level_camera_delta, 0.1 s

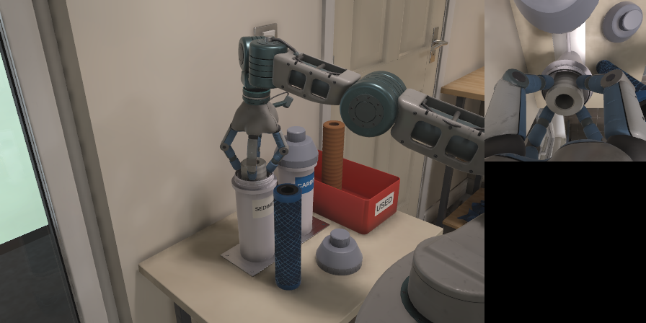R 4 463 943, -7 100 5, -12 5 -99, 56, tips 0 -38 156, 37 0 157, 0 37 157, -38 0 157. Camera 716, -2 43 90, 100 5 0

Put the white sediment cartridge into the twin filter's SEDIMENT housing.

R500501500500500500514t500492500i508500500m500508500r493500500
